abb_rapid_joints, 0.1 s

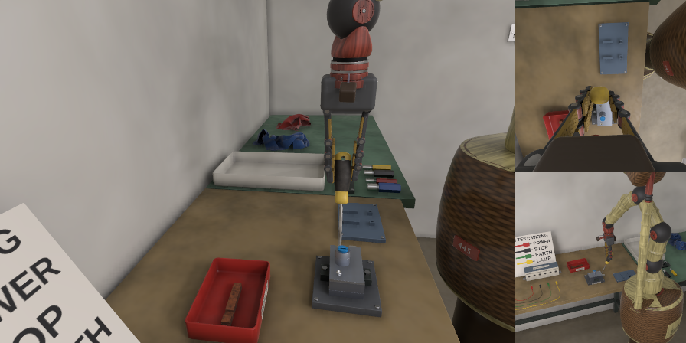R joints 9 -9 46 103 -4 40 111, 451 -83 180, -2 -5 -100, -89 46 0, 31. Torso joints 264. Camera 753 448 412, -22 -91 -36, -97 25 -4
MoveAbsJ [9.5,-8.9,45.7,103.4,-4.2,40.3,110.9], vmax, fine, tool0;
g_MoveTo 31.4;
Set_torso [263.7];

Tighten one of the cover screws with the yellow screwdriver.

MoveAbsJ [11.7,-10.0,45.3,103.9,7.8,39.7,99.5], vmax, fine, tool0;
g_MoveTo 0.9;
